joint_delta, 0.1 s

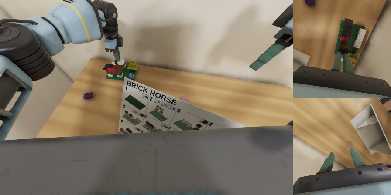R joints 151 68 -99 118 -68 104 16, 398 -336 350, 0 0 -100, -59 81 0, 51. L joints 118 9 -101 42 -81 84 -68, 669 132 157, 0 1 -100, 98 -19 0, 9. Torso joints 402. Base. Head -3 60. Camera 181 -4 549, 50 -3 -87, -5 -100 0

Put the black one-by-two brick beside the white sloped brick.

R502500501500501501501500 L503503501508500502504501 B500500500
